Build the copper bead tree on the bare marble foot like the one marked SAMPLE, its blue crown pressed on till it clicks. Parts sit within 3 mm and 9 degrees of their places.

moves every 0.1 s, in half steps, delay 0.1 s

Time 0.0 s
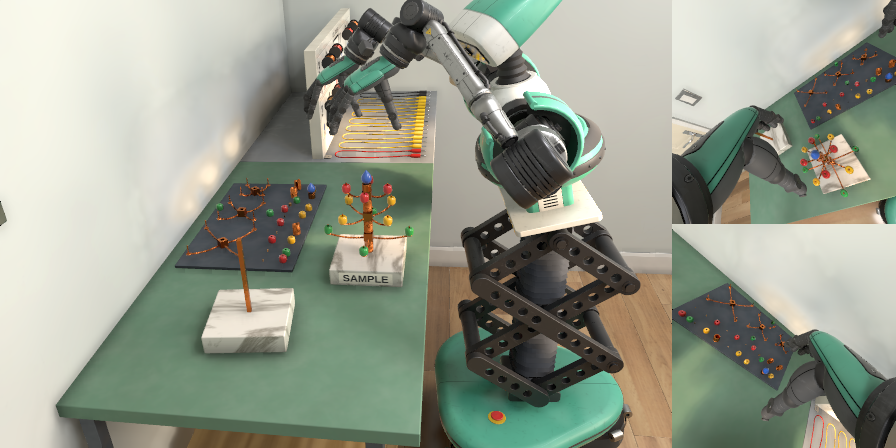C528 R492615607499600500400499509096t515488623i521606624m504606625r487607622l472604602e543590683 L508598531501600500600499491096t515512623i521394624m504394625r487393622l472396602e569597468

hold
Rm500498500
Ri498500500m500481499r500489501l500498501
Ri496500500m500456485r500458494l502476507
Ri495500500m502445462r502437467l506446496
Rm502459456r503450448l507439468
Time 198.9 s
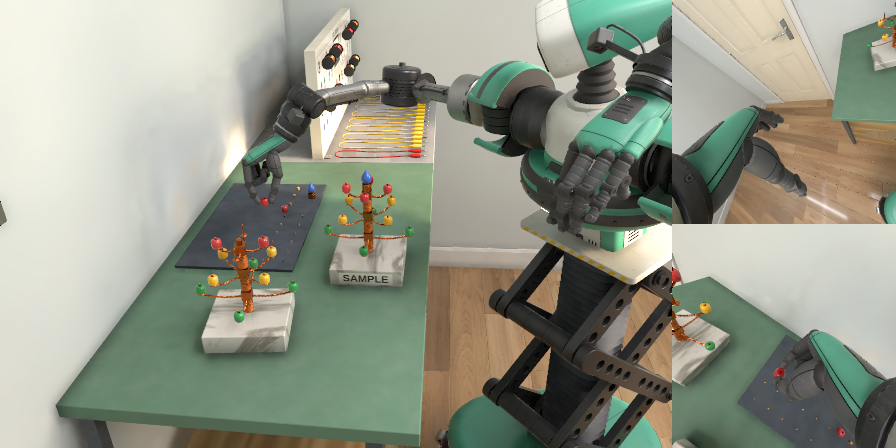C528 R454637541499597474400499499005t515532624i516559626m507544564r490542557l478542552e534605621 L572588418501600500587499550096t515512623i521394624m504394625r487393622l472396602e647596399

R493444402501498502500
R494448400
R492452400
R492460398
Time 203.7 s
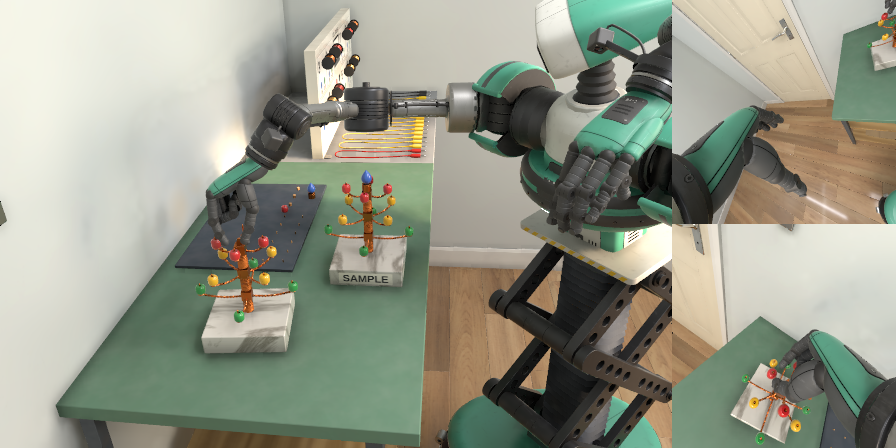C528 R449624480499597475400498499011t515528624i515563626m507545564r489543556l478542551e511600567 L572588418501600500587499550096t515512623i521394624m504394625r487393622l472396602e647597399

R508522600m500500505r501497504l501499504
R508530602499504498500i500501500m500500503r500498506l501499506
R510530599499504498500m500500502r500499505
R510530599499504498500m499500502l501499504
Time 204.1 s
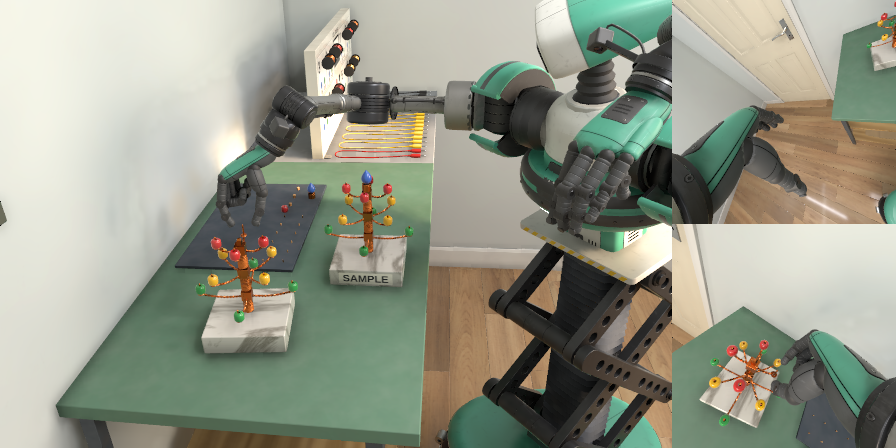C528 R450628501498597475400498502017t515525624i515569625m507543570r490540562l478540556e513603587 L572588418501600500587499550096t515512623i521394624m504394625r487393622l472396602e647597399

R510530601500504500500m499500502r500500502l500500502
R508530602502504499500m500500502
R508530600501504498500m500500502
R508530600499504498500m500500502
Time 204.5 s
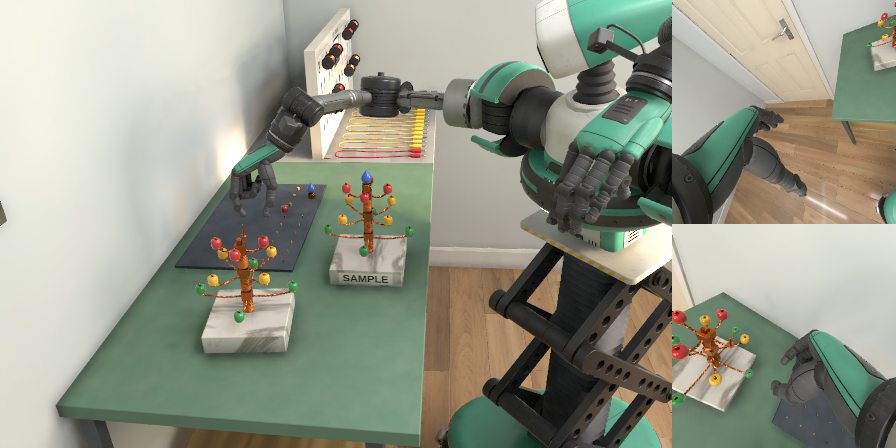C528 R452634520497597475400498504017t515525624i515569625m506543572r490540566l478539560e522606606 L572588418501600500587499550096t515512623i521394624m504394625r487393622l472396602e647597399

R510530599500504500500m500501502l501500500
R510530601500504500500
R510530601500504500500
R510530599500504500500
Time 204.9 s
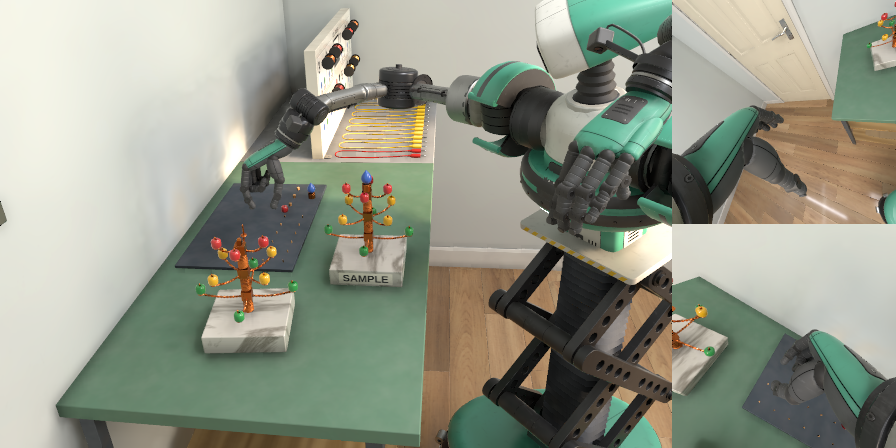C528 R453640541497597475400498507017t515525624i515569625m506543574r490540566l479539560e534605621 L572588418501600500587499550096t515512623i521394624m504394625r487393622l472396602e647597399

R508530600
R508530600501504498500
R508530600
R510530601500504500500e558494529
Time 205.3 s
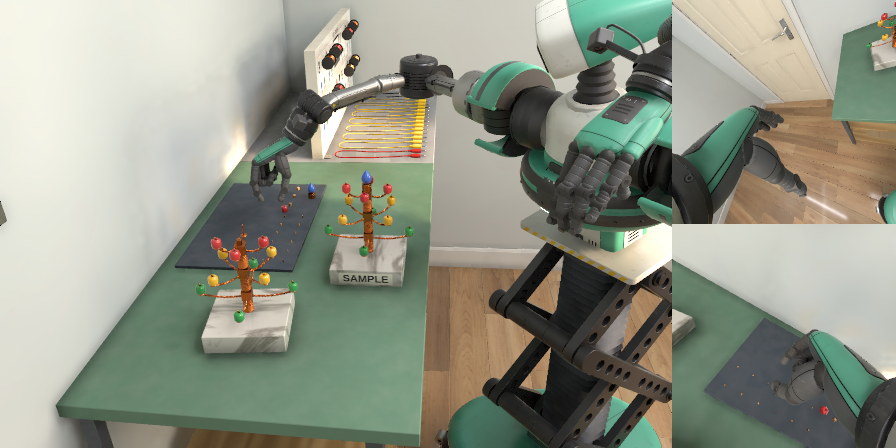C528 R455648566496597475401499510017t515525624i515569625m506544574r490540566l479539560e548602631 L572588418501600500587499550096t515512623i521394624m504394625r487393622l472396602e647597399

R510530601500506500500e555496524
R508530600
R510532599500504500500
R507528590500504500500
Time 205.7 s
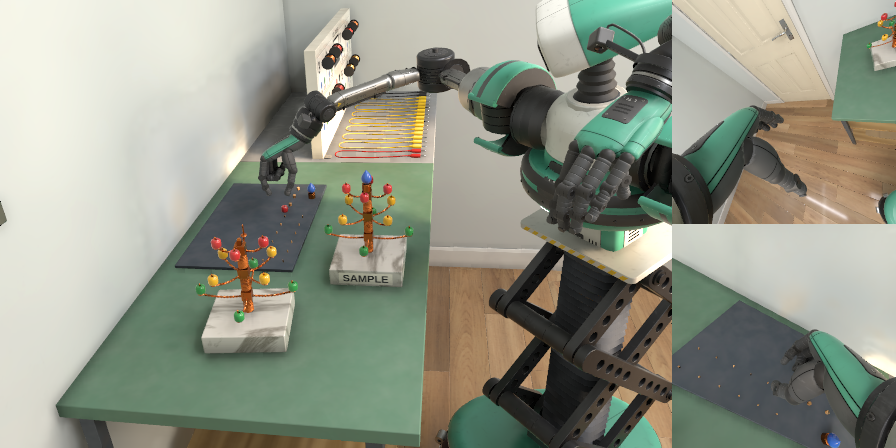C528 R457655588496597475401499513017t515525624i515569625m506544574r490540566l479539560e559600636 L572588418501600500587499550096t515512623i521394624m504394625r487393622l472396602e647596399

R507526575500504500500
R504524549
R501522527
R501514510
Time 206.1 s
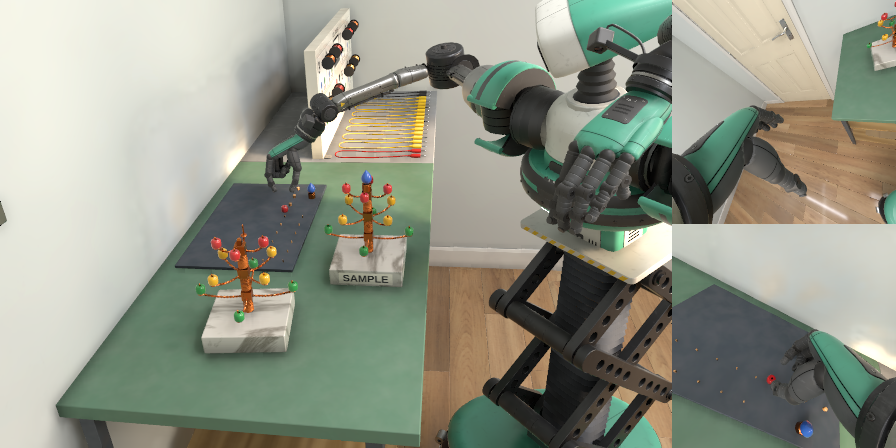C528 R458661604495597475401499516017t515525624i515569625m506544574r490540566l479539560e565599637 L572588418501600500587499550096t515512623i521394624m504394625r487393622l472396602e647596399

hold
hold
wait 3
R499500498
hold
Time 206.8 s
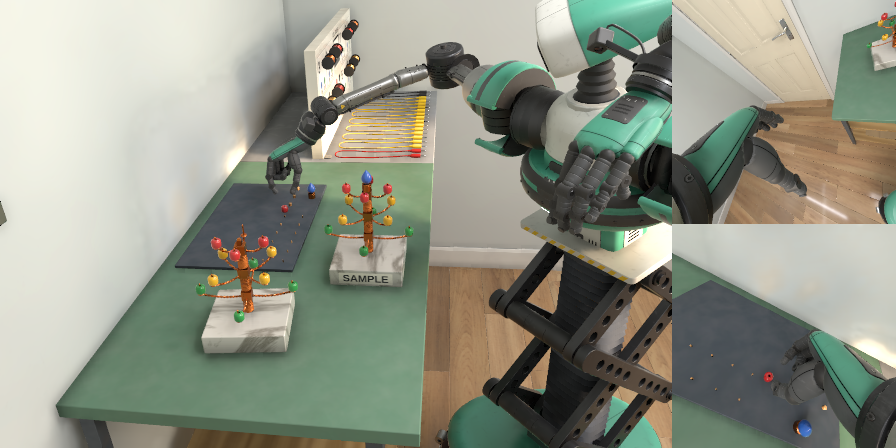C528 R459662606495597475401499516017t515525624i515569625m506544574r490540566l479539560e565599637 L572588418501600500587499550096t515512623i521394624m504394625r487393622l472396602e647596399

hold
hold
R499512496
R498526492
R500536492
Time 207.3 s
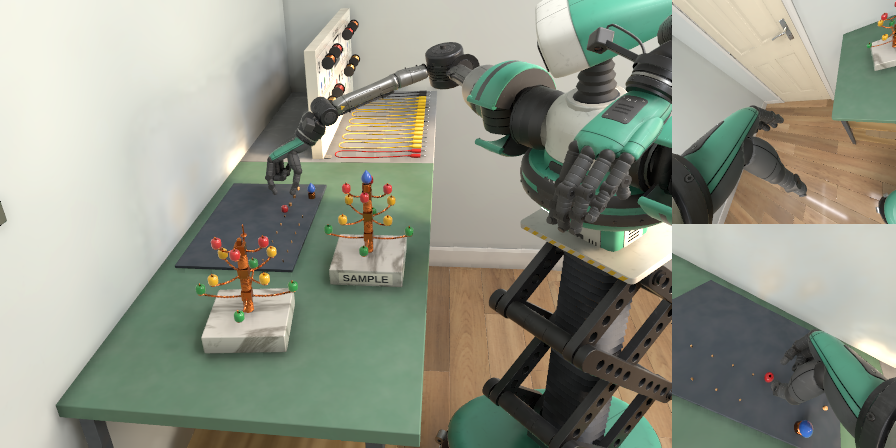C528 R458663605495597475401499516017t515525624i515569625m506544574r490540566l479539560e564599637 L572588418501600500587499550096t515512623i521394624m504394625r487393622l472396602e647596399

R500538492
R500530492
R500522494
R499510496
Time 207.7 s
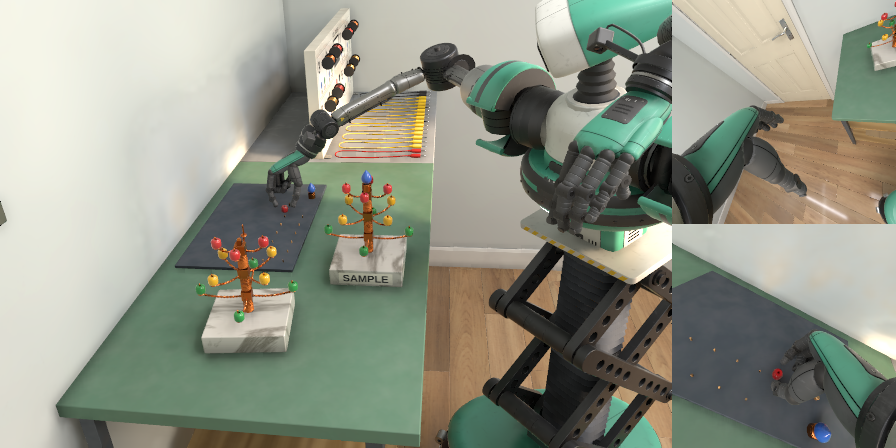C528 R458671603495597475401499516017t515525624i515569625m506544574r490540566l479539560e562599637 L572588418501600500587499550096t515512623i521394624m504394625r487393622l472396602e647596399

R499502498
hold
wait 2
R500500500t500502500i500498500
R500502500t500505500i500496500
